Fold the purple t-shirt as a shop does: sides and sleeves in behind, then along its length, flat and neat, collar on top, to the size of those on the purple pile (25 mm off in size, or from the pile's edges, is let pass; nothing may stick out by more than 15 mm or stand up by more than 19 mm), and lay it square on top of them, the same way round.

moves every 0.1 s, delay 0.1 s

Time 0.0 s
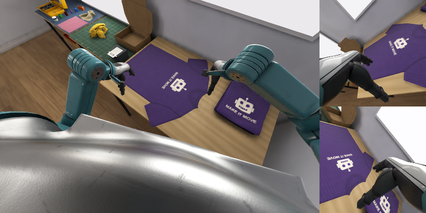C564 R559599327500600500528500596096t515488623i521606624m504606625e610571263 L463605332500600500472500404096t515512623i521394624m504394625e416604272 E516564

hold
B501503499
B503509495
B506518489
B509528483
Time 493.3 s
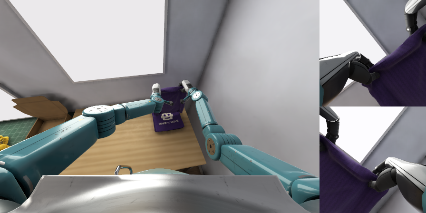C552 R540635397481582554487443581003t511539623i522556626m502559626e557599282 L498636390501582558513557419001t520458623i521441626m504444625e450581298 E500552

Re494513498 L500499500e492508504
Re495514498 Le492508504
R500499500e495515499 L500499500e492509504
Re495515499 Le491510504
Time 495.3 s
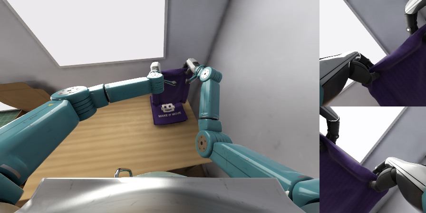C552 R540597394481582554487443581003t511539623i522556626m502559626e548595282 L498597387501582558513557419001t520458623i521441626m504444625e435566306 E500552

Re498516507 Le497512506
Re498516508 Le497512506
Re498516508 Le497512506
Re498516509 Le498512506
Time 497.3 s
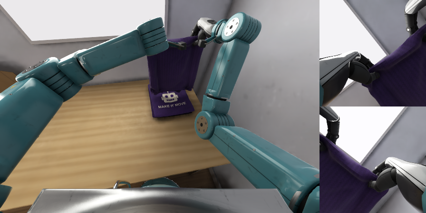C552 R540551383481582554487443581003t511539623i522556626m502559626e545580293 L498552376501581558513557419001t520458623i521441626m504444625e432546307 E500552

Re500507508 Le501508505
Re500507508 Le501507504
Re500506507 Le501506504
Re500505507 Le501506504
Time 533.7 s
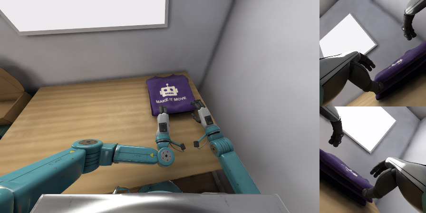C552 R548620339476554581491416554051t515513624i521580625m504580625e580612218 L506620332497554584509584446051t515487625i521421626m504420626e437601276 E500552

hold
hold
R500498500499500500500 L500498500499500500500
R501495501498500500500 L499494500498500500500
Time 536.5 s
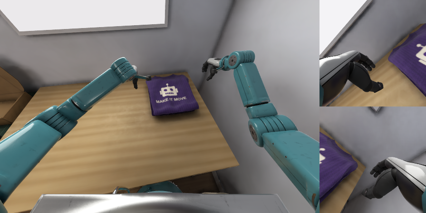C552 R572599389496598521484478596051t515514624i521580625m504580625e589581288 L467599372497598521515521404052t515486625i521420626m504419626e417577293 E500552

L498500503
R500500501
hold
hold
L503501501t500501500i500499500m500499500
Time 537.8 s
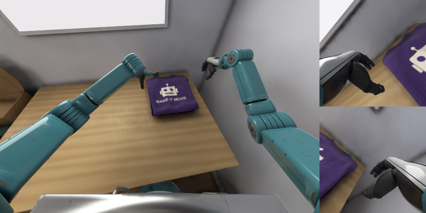C552 R572599390497598521484479596051t515514624i521580625m504580625e587579290 L476603377498599513516513402067t515494625i522412626m504413626e429575298 E500552

L516513508496500499500t500503500i500497500m500497500
L515515507496500499500t500508500i500493500m500492500
L514516506496500499500t500504500i500497500m500496500
L512518506496500499500t500507500i499494500m500493500
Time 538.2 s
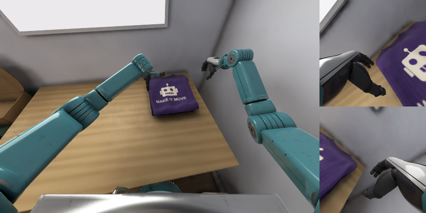C552 R572599390497598521484479596051t515514624i521580625m504580625e587579290 L483609380499600507516507402080t515501625i522405626m504406626e437573300 E500552

L510520505497500500500
L507521504498500500500
L504521502
L501519500
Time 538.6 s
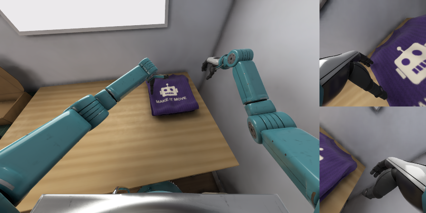C552 R572599390497598521484479596051t515514624i521580625m504580625e587579290 L488617382499600501516502401093t515508624i521399626m504399626e445572300 E500552

L499516500
L500510500
L501507500
hold
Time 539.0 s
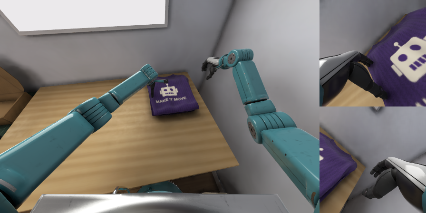C552 R572599390497598521484479596051t515514624i521580625m504580625e587579290 L488623382499600502516502401094t515508624i521399626m504399626e447574299 E500552

Lt501500500
Li501500499m501500499
hold
hold
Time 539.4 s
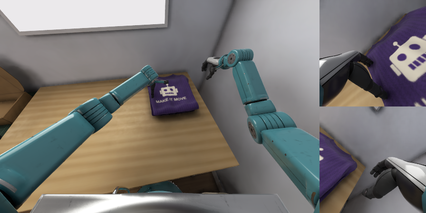C552 R572599390497598521484479596051t515514624i521580625m504580625e587579290 L488624382499600502516502401093t515508624i521399626m504399626e447574299 E500552

L500502500
L500503500t501499500
hold
Li500500501m499500500
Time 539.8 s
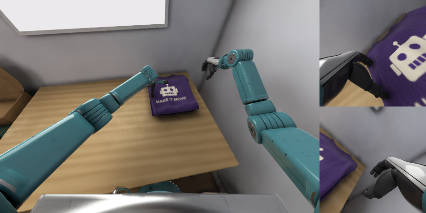C552 R572599390497598521484479596051t515514624i521580625m504580625e587579290 L488624382499600502516502401094t515508624i521399625m505399625e447574299 E500552

hold
hold
hold
L500502500
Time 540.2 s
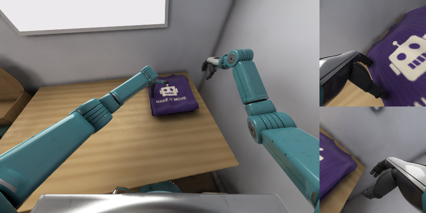C552 R572599390497598521484479596051t515514624i521580625m504580625e587579290 L488625382499600502516502401093t515507624i521399626m504399625e447574299 E500552

L500503500
hold
hold
Li500501500
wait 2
L500499500
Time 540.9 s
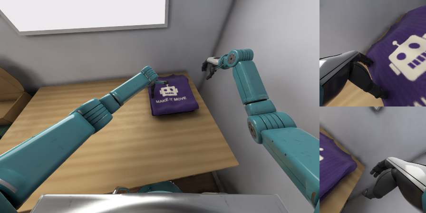C552 R572599390497598521484479596051t515514624i521580625m504580625e587579290 L488625382500600502516502401093t515507624i521399625m504399625e447574299 E500552

L500496500m501500500
L499490500
L500485500
L500483499
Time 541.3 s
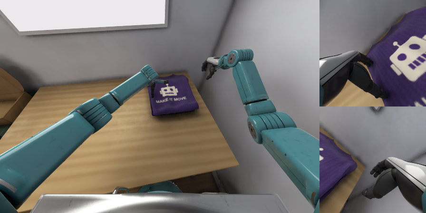C552 R572599390497598521484479596051t515514624i521580625m504580625e587579290 L488623382499600502516502401093t515507624i521399625m504399625e446574299 E500552

L500483498t499500500
L500484496
L501484493501500500500
L501485489502500500500e488501500
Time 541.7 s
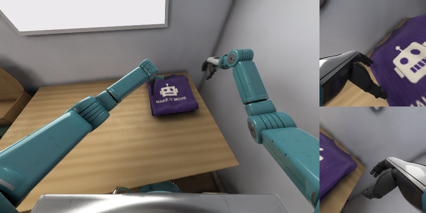C552 R572599390497598521484479596051t515514624i521580625m504580625e587579290 L488616381500600502516502401093t515507624i521400626m505399625e444573300 E500552

L501487488502500500500
L500491490
L500495493501500501500
L500497497
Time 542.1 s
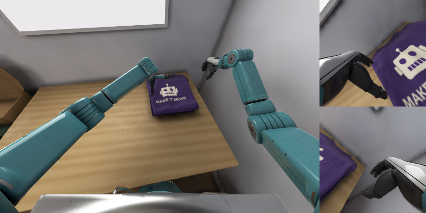C552 R572599390497598521484479596051t515514624i521580625m504580625e587579290 L488611376500600504516504401093t515507624i521400626m505399625e440574299 E500552

hold
hold
hold
R501500500
R503500499 B500500502
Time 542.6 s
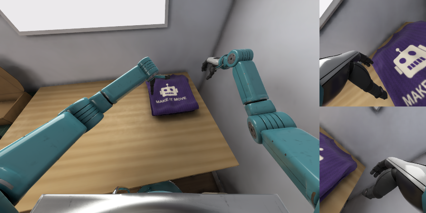C552 R572599390497598521484479596051t515514624i521580625m504580625e587579290 L488610376499600505516505401093t515507624i521400626m505399625e439574299 E500552

R506500498500501500500 B500500504
R508500497499502500500 B500500506
R510500496 B500500508
R512500495500502500500 B500500510
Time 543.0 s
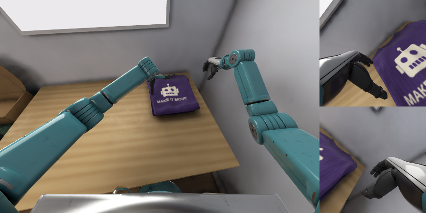C552 R574599390497598520486479597051t515514624i521580625m504580625e589579289 L488610376499600505516505401093t515507624i521400626m505399625e439574299 E500552

R514501494500502500500 B500500511
R517500493500503500500 B500500513
R519500491500503500500 B500500515
R520500490500503500500 B500500517
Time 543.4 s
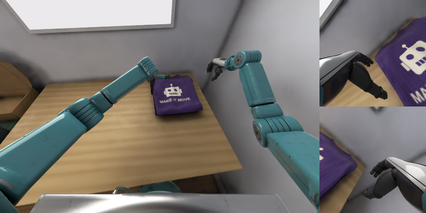C552 R580599387497598520489479597051t515514624i521580625m504580625e592580286 L488610376499600505516505401093t515507624i521400626m505399625e439574299 E500552

R522500489500504500500 B500500518
R523500489500504500500 B500500519
R525500488500504500500 B500500520
R526500486500505500500 B500500521
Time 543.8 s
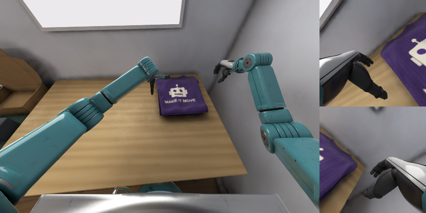C552 R589599382498598521494479598051t515514624i521580625m504580625e597582282 L488610376499600505516505401093t515507624i521400626m505399625e439574299 E500552

R526500485500505500500 B500500522
R527500484500505500500 B500500523
R528501484500504500500 B499500523
R528500483500504500500 B499500524
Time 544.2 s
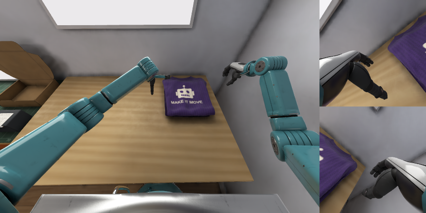C552 R600599376500598521501479598051t515514624i521580625m504580625e603583276 L488610376499600505516505401093t515507624i521400626m505399625e439574299 E500552

R528500482500505500500 B500500524
R527500482499505500500 B500500524
R526501482499505500500 B500500524
R526500481500505500500 B500500523
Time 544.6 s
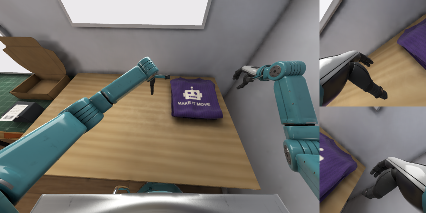C552 R612599369501598521507479598051t515514624i521580625m504580625e609584268 L488610376499600505516505401093t515507624i521400626m505399625e439574299 E500552

R525500481500505500500 B500500523
R524500481500505500500 B500500522
R522500481500504500500 B500500522
R522500482500504500500 B500500521
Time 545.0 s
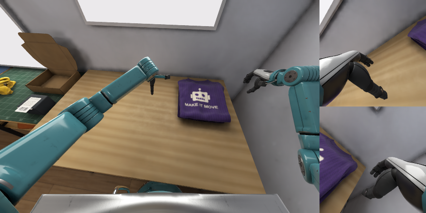C552 R622599361503598521514479597051t515514624i521580625m504580625e614584261 L488610376499600505516505401093t515507624i521400626m505399625e439574299 E500552

R520500483500504500500 B500500520
R519500484499504500500 B500500518
R517500484499504500500 B500500517
R516500485500503500500 B500500515
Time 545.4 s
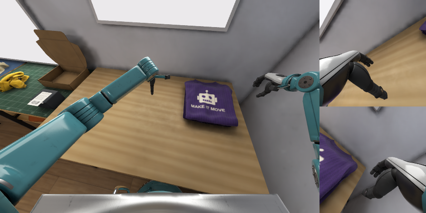C552 R631599353504598520520479596051t515514624i521580625m504580625e618584254 L488610376499600505516505401093t515507624i521400626m505399625e439574299 E500552

R514500487500503500500 B500500514
R512500489 B500500512
R510500490500502500500 B500500510
R508500492500502500500 B500500508
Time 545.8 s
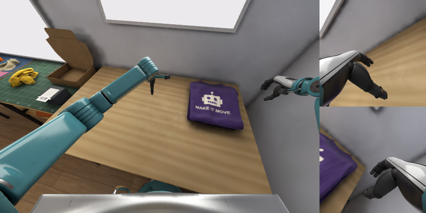C552 R637599347505598520524479595051t515514624i521580625m504580625e620584249 L488610376499600505516505401093t515507624i521400626m505399625e439574299 E500552

R506500494 B500500507
R504501496 B500500505
R502501497500501500500
R501500499
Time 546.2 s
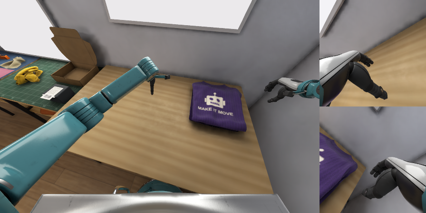C552 R640599345505598520526479594051t515514624i521580625m504580625e620584246 L488610376499600505516505401093t515507624i521400626m505399625e439574299 E500552

hold
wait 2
R500499500 L500499500
Re502504501 Le498505503
R500499500e504507502 L500499500e497509505
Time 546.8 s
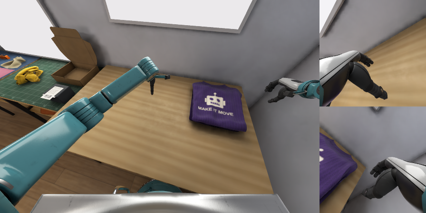C552 R640599344505598520526479594051t515514624i521580625m504580625e620584246 L488610376499600505516505401093t515507624i521400626m505399625e439574299 E500552

Re505510504 Le497513507
Re505510504 Le497513508
Re505511504 Le497514508
Re505510504 Le498512508
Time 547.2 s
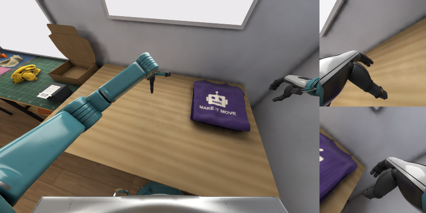C552 R640593342505598520526479594051t515514624i521580625m504580625e622581245 L488604373499600505516505401093t515507624i521400626m505399625e438573299 E500552

R500500500e504508503 L500500500e498510507
R500501500e503506502 L500501500e499507505
hold
hold
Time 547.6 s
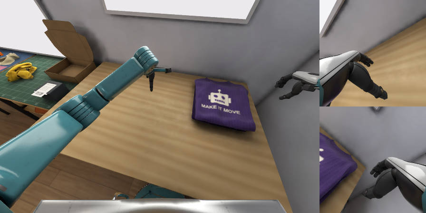C552 R640587339505598520526479594051t515514624i521580625m504580625e624579243 L488598370499600505516505401093t515507624i521400626m505399625e437571299 E500552

hold
hold
hold
R500501501
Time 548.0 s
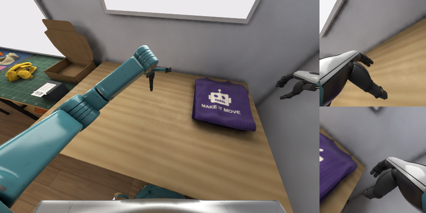C552 R640586339505598520526479594051t515514624i521580625m504580625e624579243 L488598370499600505516505401093t515507624i521400626m505399625e437571299 E500552

R500501501501499500500t500501500
R501501503503498500500m500499500
R502502505504497499500m501500500
R502504506505496499500t500505500i500497500m500498500
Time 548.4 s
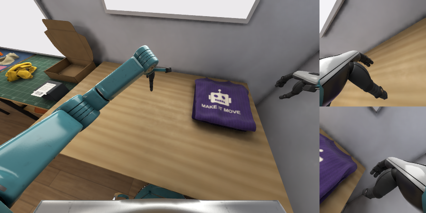C552 R640587340505597523525477594051t515514624i521580625m504580625e624579243 L488598370499600505516505401093t515507624i521400626m505399625e437571299 E500552

R503505508507495500500t500502500i500498500m500498500
R504507510508494500500t500507500i500496500m500498500
R504508511509493499500t499500500i500499500m500498500
R504508511510493500500
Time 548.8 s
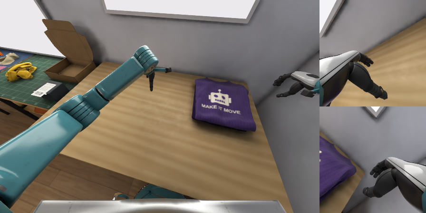C552 R642589344503594533517467593044t516519624i521577625m504578625e622582243 L488598370499600505516505401093t515507624i521400626m505399625e437571299 E500552

R504508511510493500500t500498500
R504509512510494500500
R504510512510494501500
R504511512510493501500
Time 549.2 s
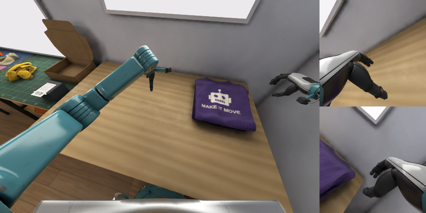C552 R643592349500589546508454588045t515517624i521577625m504577625e619585243 L488598370499600505516505401093t515507624i521400626m505399625e437571299 E500552

R503512512510493501500
R502513512511493501500
R502514513511493502500
R502514514511493502500
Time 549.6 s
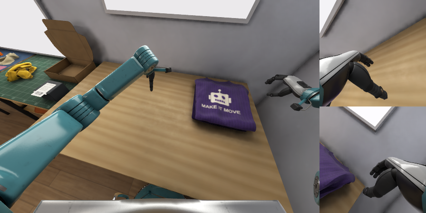C552 R644597355492580559500441581045t515517624i521577625m504577625e616588247 L488598370499600505516505401093t515507624i521400626m505399625e437571299 E500552

R500515514511494502500
R499515514510495501500
R498515515508496501500
R498514515507498500500
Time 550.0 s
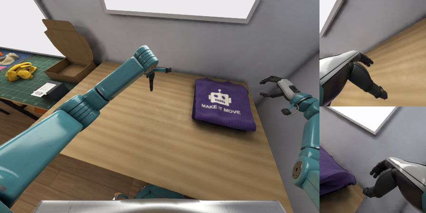C552 R644603361485570569495429571045t515517624i521577625m504577625e611590256 L488598370499600505516505401093t515507624i521400626m505399625e437571299 E500552

R498513514506500500500
R498511512504500500500
R498508510502500500500
R498505507
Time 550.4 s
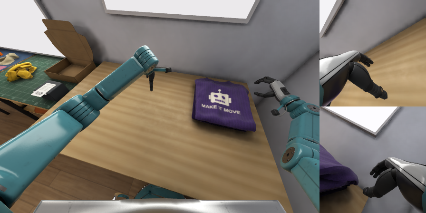C552 R643608367483565575495424565045t515517624i521577625m504577625e607587265 L488598370499600505516505401093t515507624i521400626m505399625e437571299 E500552

R499503504501500500500
hold
hold
hold
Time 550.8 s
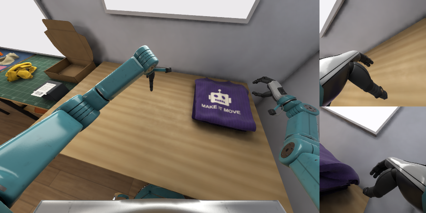C552 R642609369483564575495423564045t515517624i521577625m504577625e607586268 L488598370499600505516505401093t515507624i521400626m505399625e437571299 E500552

R500501500499500500500
R500501501
R500500503499499500500
R499500504498498500500
R499500506497498500500
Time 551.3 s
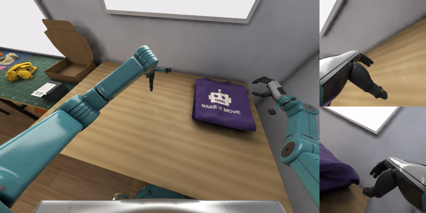C552 R642609369483564574495424565045t515517624i521577625m504577625e607585268 L488598370499600505516505401093t515507624i521400626m505399625e437571299 E500552

R498501508496497501500
R498500509496497501500
R497500508497497500500
R497501507497498500500
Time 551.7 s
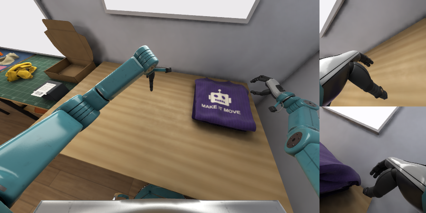C552 R641609372479568571493427568045t515517624i521577625m504577625e609577274 L488598370499600505516505401093t515507624i521400626m505399625e437571299 E500552

R495500506498498500500e504472514
R495499505498499500500e501485508
R494499504498499500500e498499503
R494501505e498497504
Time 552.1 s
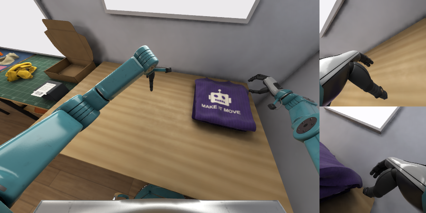C552 R640609375477570568491429570045t515517624i521577625m504577625e611568279 L488598370499600505516505401093t515507624i521400626m505399625e437571299 E500552

R493500505499499500500e500488507
R493500505e499490506
R494499504e497500504
R494501505499499500500e495511500
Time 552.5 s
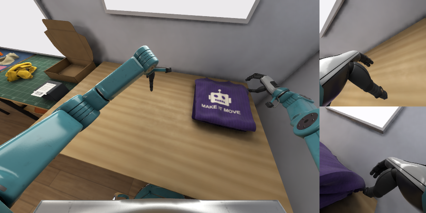C552 R637609377477571567490430571045t515517624i521577625m504577625e610565281 L488598370499600505516505401093t515507624i521400626m505399625e437571299 E500552

R494501505e495517497
R493501504e494518496
R493499503e493516495
R492500503e494513496
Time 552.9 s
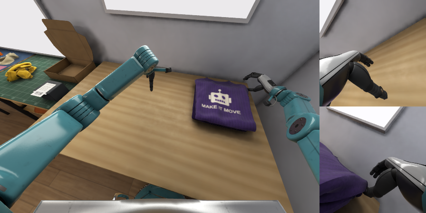C552 R634609379476571566489431571045t515517624i521577625m504577625e608571280 L488598370499600505516505401093t515507624i521400626m505399625e437571299 E500552

R492501504e495511497
R493500503
R493499503
R494500502
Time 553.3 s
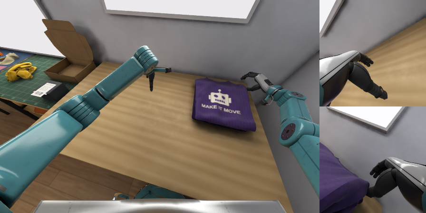C552 R631609380476572566490431571045t515517624i521577625m504577625e605576278 L488598370499600505516505401093t515507624i521400626m505399625e437571299 E500552

R495500502
R497501501t500499500
R498501501
hold
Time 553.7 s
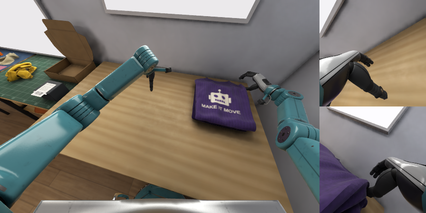C552 R629609381476571566489431571045t515517624i521577625m504577625e604578278 L488598370499600505516505401093t515507624i521400626m505399625e437571299 E500552

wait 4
R500500500
R501500499
R503500498
R506500495
R509499493t500499500
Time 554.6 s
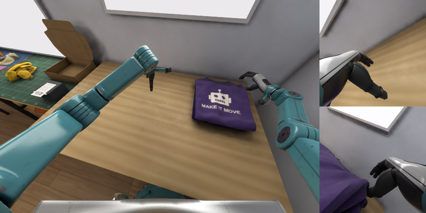C552 R629609381476572566489431571045t515517624i521577625m504577625e605578278 L488598370499600505516505401093t515507624i521400626m505399625e437571299 E500552

R511499491
R511498491
R511498490
R511497490
